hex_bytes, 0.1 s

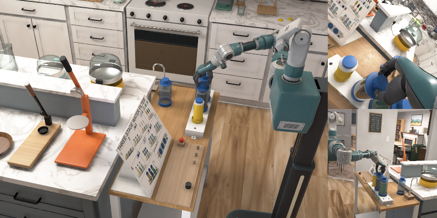R 233 1108 1701, 0 100 0, -100 0 5, 34, tips 14 22 124, 25 70 126, 6 72 125, -10 42 56, -22 42 51. Base. Camera 2185, 1 60 80, 100 -2 0

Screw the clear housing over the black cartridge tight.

8037FF80B8097EDA56CC6800800800800800800800800800800800800800800800800800800
